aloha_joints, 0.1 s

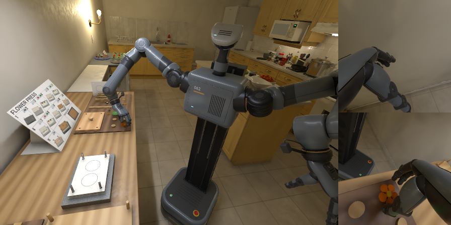R joints 17 121 -63 107 163 -58 -126, 266 -489 905, 0 1 -100, 11 99 1, 61, tips 17 8 123, 27 85 125, 6 86 125, -13 40 66. L joints 61 136 -60 130 -97 72 -99, 379 442 1116, -1 0 -100, -50 -86 1, 96, tips 17 13 122, 29 -106 123, 6 -107 125, -18 -107 121. Torso joints 693. Camera 839 223 1548, -72 -45 -53, -57 82 8
[1.065, 2.371, -1.052, 2.270, -1.694, 1.252, -1.729, 1.00, 0.017, 0.013, 0.122, 0.029, -0.106, 0.123, 0.006, -0.107, 0.125, -0.018, -0.107, 0.121, 0.294, 2.114, -1.098, 1.861, 2.838, -1.016, -2.197, 0.64, 0.017, 0.008, 0.123, 0.027, 0.085, 0.125, 0.006, 0.086, 0.125, -0.013, 0.040, 0.066, 0.693]

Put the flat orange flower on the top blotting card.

[1.065, 2.371, -1.052, 2.269, -1.694, 1.252, -1.729, 1.00, 0.017, 0.013, 0.122, 0.029, -0.106, 0.123, 0.006, -0.107, 0.125, -0.018, -0.107, 0.121, 0.288, 2.081, -1.103, 1.848, 2.822, -0.997, -2.199, 0.63, 0.017, 0.008, 0.123, 0.027, 0.085, 0.125, 0.006, 0.086, 0.125, -0.013, 0.040, 0.066, 0.693]
